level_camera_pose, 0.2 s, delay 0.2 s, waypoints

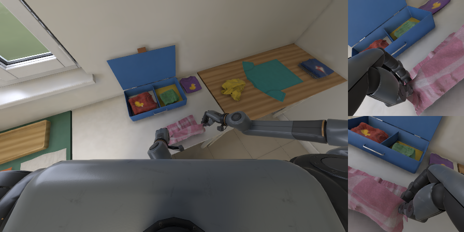R 181 649 280, -30 94 -14, -39 1 92, 0, tips 16 39 124, 24 49 125, 6 47 124, -13 48 121. L -39 658 188, 13 99 3, 21 0 -98, 0, tips 18 -44 121, 25 -58 123, 6 -52 126, -13 -50 121. Base. Head 0 63. Camera 780, 0 89 45, 100 0 0
R545662320470594486461501592000t500500500i500500500m500500500r500500500 L490665297513599503521500402000t500500500i500500500m500500500r500500500 B500500500 E500500

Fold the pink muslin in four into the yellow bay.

R542665326469594487461500592000t505531485i498480490m500492495r499501500 L488667301514599503522500402000t502477488i499512496m500513493r500499500 E497499
